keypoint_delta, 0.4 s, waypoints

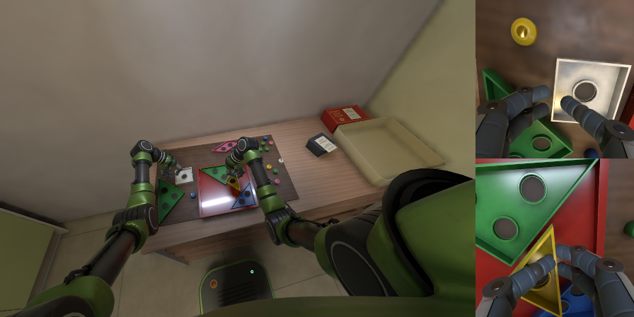R -7 787 475, 8 100 2, 98 -8 20, 0, tips 0 -7 144, 12 7 146, -12 7 146. L -352 807 492, 0 100 0, 97 0 25, 12, tips 0 15 145, 12 -14 146, -12 -13 146. Base. Camera 868, 0 80 60, 100 0 0

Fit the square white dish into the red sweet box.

R496522499506500499506499498t500522487i500479489m500478488 L500526499496501500505501502t500500500i500500500m500500500 B500500500
